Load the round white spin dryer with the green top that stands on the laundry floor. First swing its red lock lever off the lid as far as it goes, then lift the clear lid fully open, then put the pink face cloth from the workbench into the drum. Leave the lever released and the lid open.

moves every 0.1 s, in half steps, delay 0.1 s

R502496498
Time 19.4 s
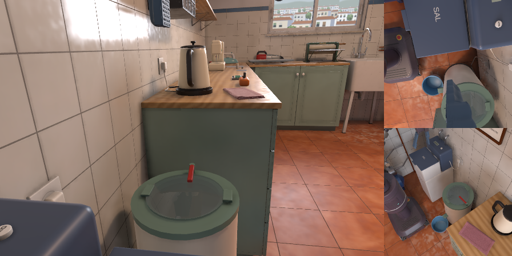C517 R495490329499600500401499515116e552410322

hold
R502498500
R502498500
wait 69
R504510511502494502500
R505524526505488503495
R505538542507480504500
R503550554511472506495
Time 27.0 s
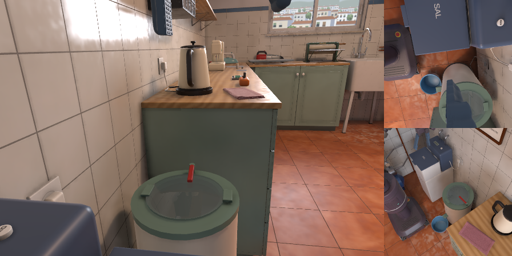C517 R496493331499600502401499511112e553411322

R506558559512470509500
R506558559512470509496
R505558562512468509500
R505556562515468507496
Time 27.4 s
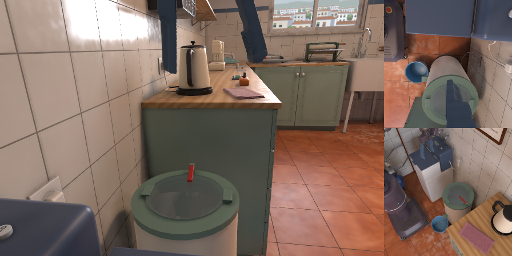C517 R496506343493599508401494489103e555413324

R508558561515468507500
R506556559514468509497
R504556558514468509500
R506556559514468509496
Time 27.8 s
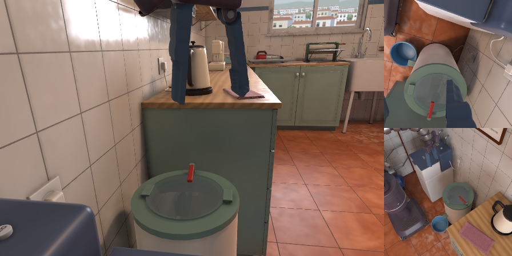C517 R497519357485598515407491465096e558416328

R504556560514468509500
R506558559515468507496
R504556558515468507500
R506558559515468507496
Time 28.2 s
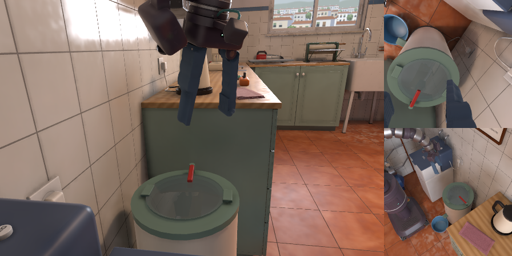C517 R497532369476595519419491443088e559421337

R504558560512468509500
R506558559512470509496
R504558560514468509500
R504558560514468509497
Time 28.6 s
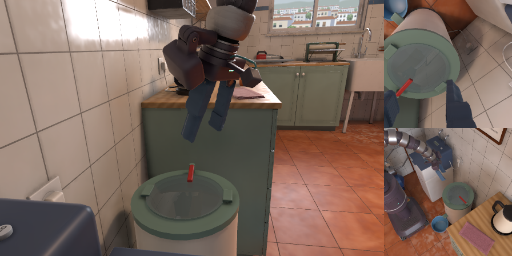C517 R498545382467592520435493424080e560429350

R506558559512470509500
R507556555513472507500
R505542544511478506500
R502524529507486506500
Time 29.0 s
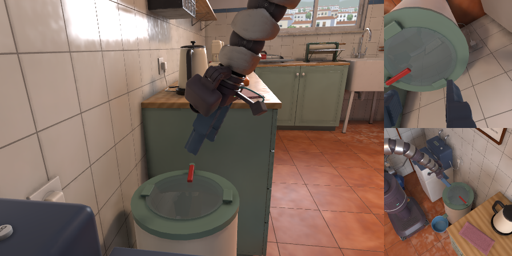C517 R499559394457588519455498411077e562440366

R503512515503494503500
hold
R500496500
hold
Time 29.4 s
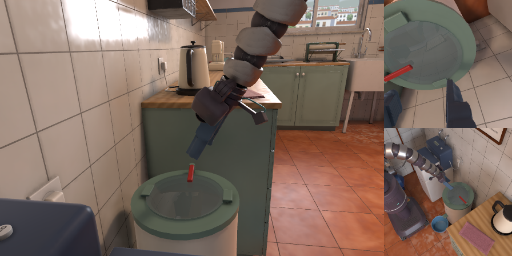C517 R499563398454587519461499408077e564445372

hold
hold
R502494498
hold
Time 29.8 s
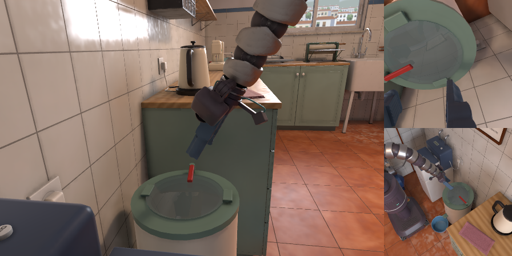C517 R499562399454587519461500408077e564444372

R501494496
hold
hold
hold
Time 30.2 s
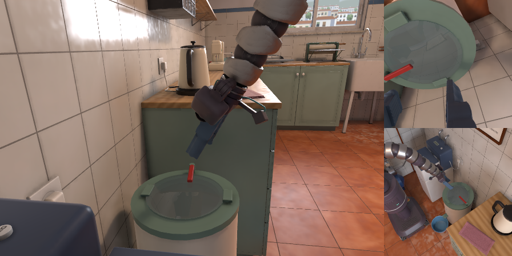C517 R499562398454587519461500408077e564444371

hold
hold
hold
hold
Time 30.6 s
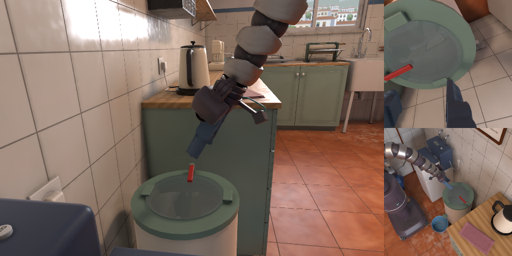C517 R499562398454587519461500408077e564444371

hold
hold
hold
hold
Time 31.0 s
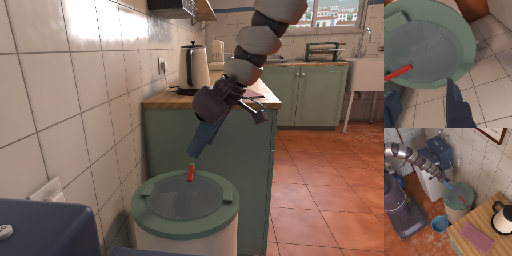C517 R499562398454587519461500408077e564444371

hold
hold
hold
hold
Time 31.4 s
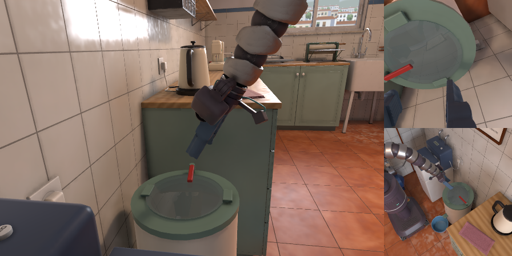C517 R499562398454587519461500408077e564444371

hold
hold
hold
hold
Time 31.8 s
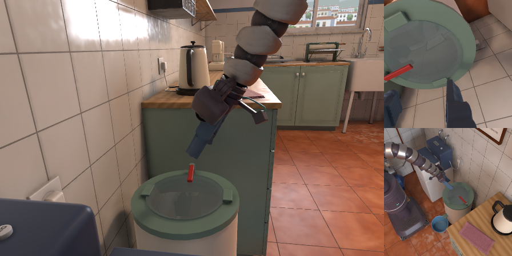C517 R499562398454587519461500408077e564444371

hold
hold
hold
hold
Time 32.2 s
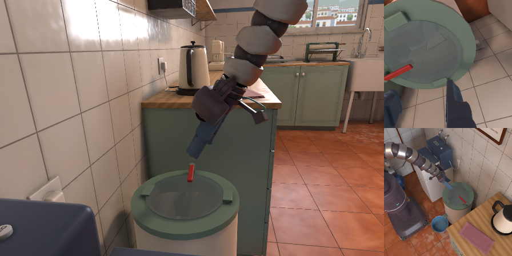C517 R499562398454587519461500408077e564444371

hold
hold
hold
hold
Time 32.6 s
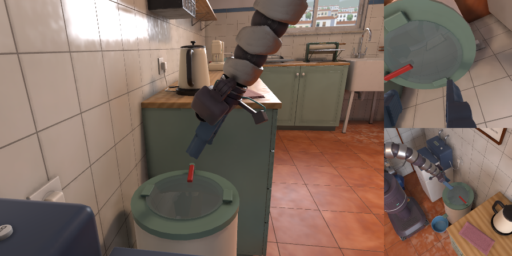C517 R499562398454587519461500408077e564444371

R490510510502502502500
R473526521
R455544531499504506500
R442552541500506508500
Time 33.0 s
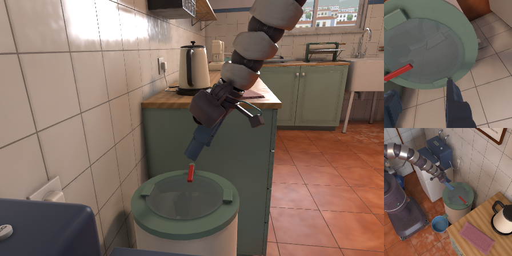C517 R496565401454586520460500408077e561448373

R437562546500506508500
R436558544502506509500
R454544533502506509500
R471528520503504507500
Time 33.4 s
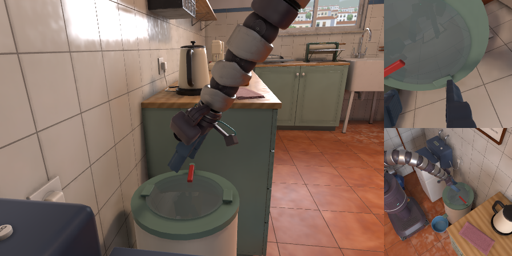C517 R483578411451585520456496410077e553464381

R475516519
R478518516503502503500
R476518517503504503500
R482526519
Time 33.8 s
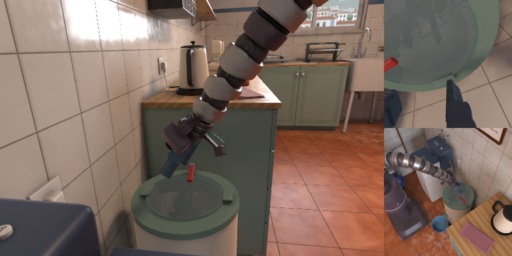C517 R477585414448583521455495411077e552474382

R486542516502502502500e482562478
R486550516e477568473
R500552508503502503500e484560478
R518548502
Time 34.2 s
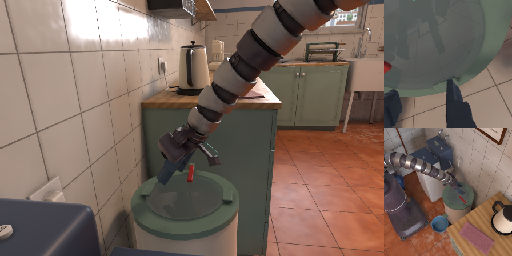C517 R473593417448582522454494411077e548485379

R539528498502498500500e524524503
R553510493502494500500e545500530
R563502493500494500500e558488543
R572502497498496498500e563486548
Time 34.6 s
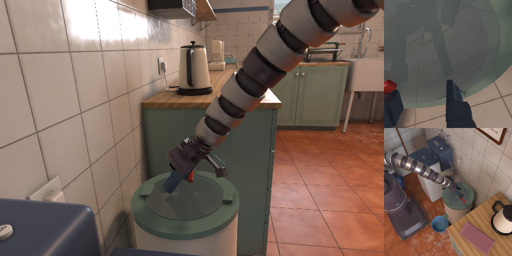C517 R479600417446581521458495409074e553491379

R571500503496496499500e565490551
R569500511496498499500
R572502519494502499500
R578502529494504499500e558492553
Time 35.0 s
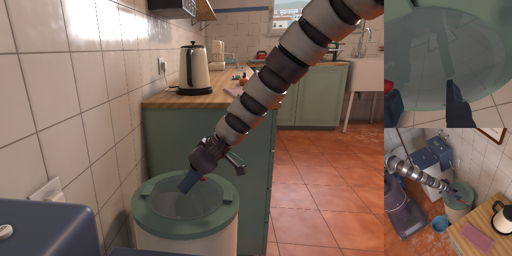C517 R490600416443581516468497405074e567489387

R577504535494504499500e554492554
R563508532492498498500e537496547
R560508535492500498500e533498546
R559506539492500498500e532498543
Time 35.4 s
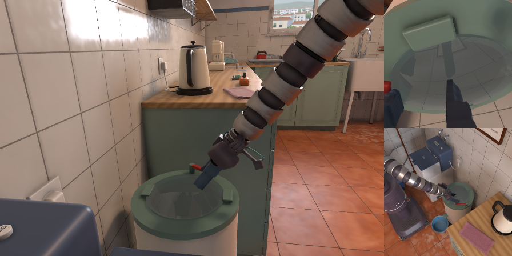C517 R503599422443581514475498403074e578488396

R554506536492502500500e528500541
R546506532492506500500e522502531
R543506528490508500500
R542506525490508500500
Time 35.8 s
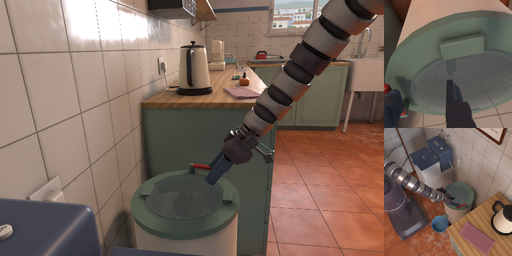C517 R511599428442581510481499402074e584487403

R537508526
R535508530
R528508524
R517504518
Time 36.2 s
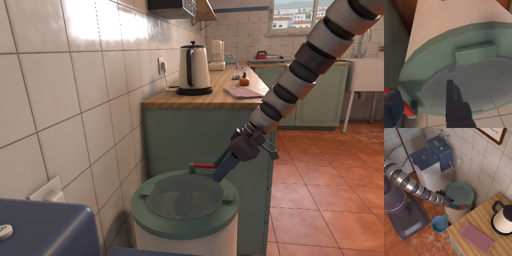C517 R516600431442581509482498402073e588487406

R513502517494508499503
hold
hold
R510502512
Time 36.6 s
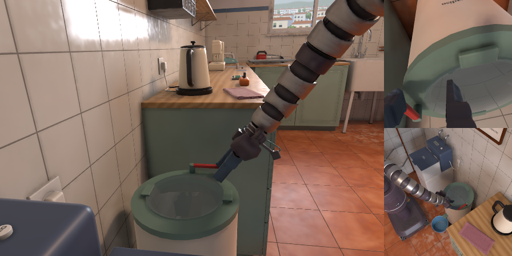C517 R517600432443581508481496402070e588487407

hold
hold
R507494495
R505488475498504500507
R509480449497502495500
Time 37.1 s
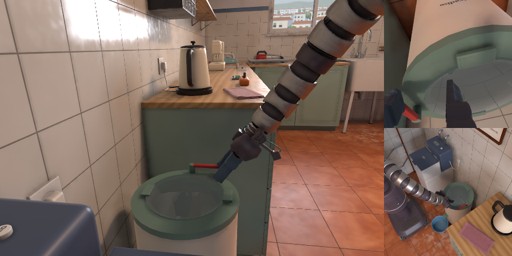C517 R518600431443582508480495402074e589487406

R514476423497498493500
R519478408496494491500
R526484407494490489503
R524488427496490489500
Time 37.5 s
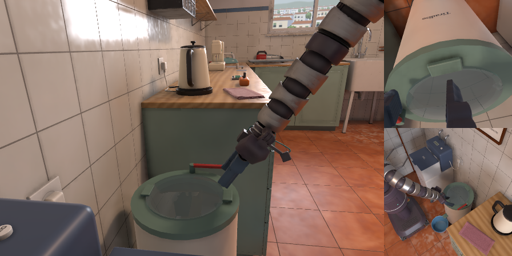C517 R521596415447584507481496402079e593481404

R520492453496494491500
R512496474
hold
hold
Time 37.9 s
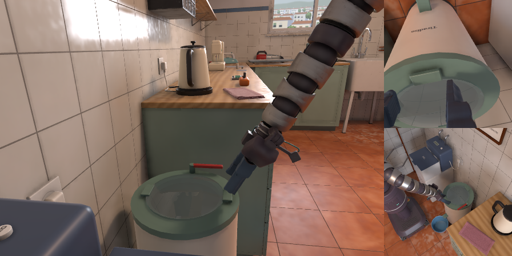C517 R524595407451587504484495401080e592476402

R502496498
R502498500
R493512503
R485528505500498498495
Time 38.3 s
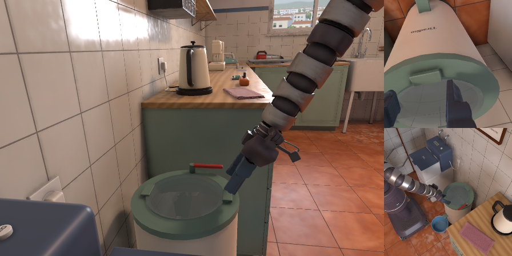C517 R524596407451587503485495401080e591476402

R486538509
R492536509500500500496
R496526507
R501520504502500500500
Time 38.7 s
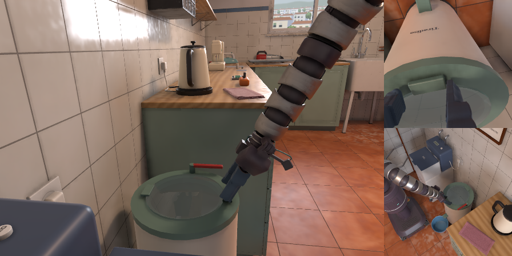C517 R521604409452588502485494401071e586482403

R502510498
R502504500502500500478
hold
hold
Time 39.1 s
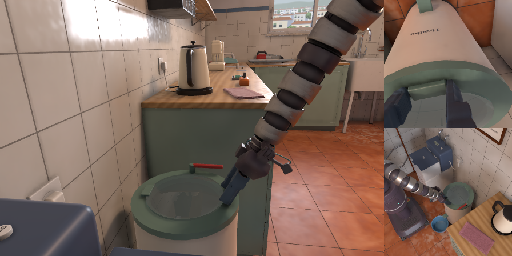C517 R521606409452588502486495401059e586485402

hold
hold
hold
R500482500
R500462502
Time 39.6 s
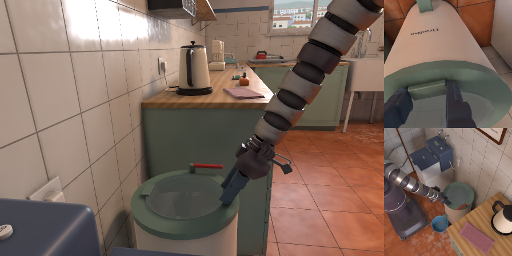C517 R521606409452587502486495401059e586486402

R495438503
R489422502503500507500
R483412503
R477406503505500507500
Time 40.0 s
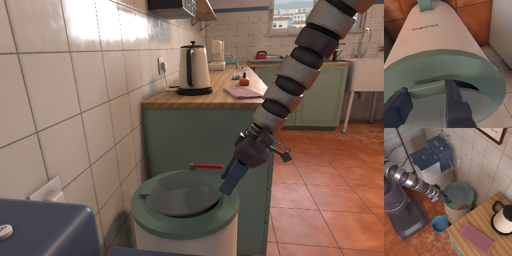C517 R521596409453588502485494401059e584475402

R471410504
R464408505507496506500e482430468
R460414506509496506500e475436464
R456416505
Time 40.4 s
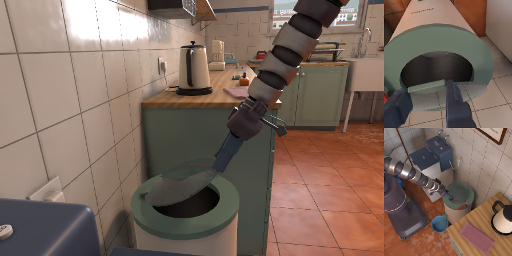C517 R515577410452588503483494402059e579457395

R450418506509494506500
R450424506509494506500
R458442503
R471460502507496506515
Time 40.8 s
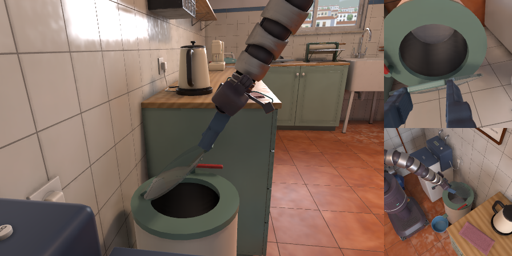C517 R506561412451587505483496402059e572446387

R484476499
hold
hold
R504498499502498500500
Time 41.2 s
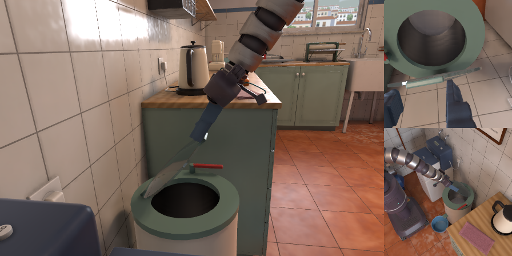C517 R501556412449586506484498401075e570443385

R517506495
R534516493
R552528486502500500500
R557534483
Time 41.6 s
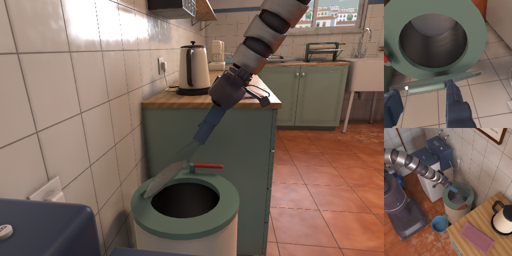C517 R505559412448585507485499401075e574445387

R540540486
R516546491
R486542499
R460530506502500498500
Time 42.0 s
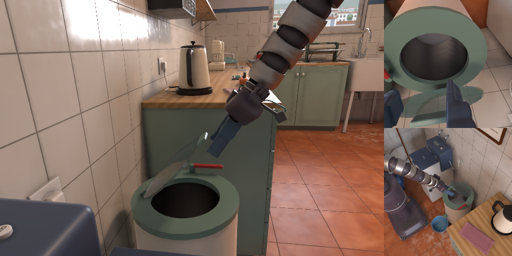C517 R513568409448585507485499401075e583452392

R447498507
R442466504502500502500
R439444508
R437442509503500507500e455474472
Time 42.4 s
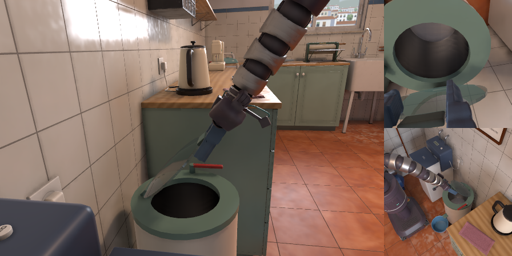C517 R502569410448585507486499401075e572454390

R433446506502500509500
R432452510502500509500
R429456509502500509500
R427462509502500509500
